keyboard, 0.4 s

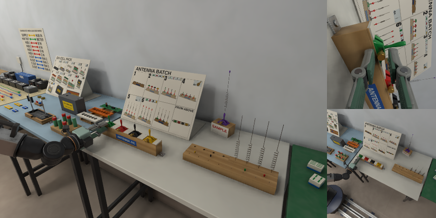R -277 416 746, 56 0 83, 16 -98 -11, 20. Base. Camera 476, -1 41 91, 100 2 0

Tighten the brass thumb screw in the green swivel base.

> k5 l7 x15
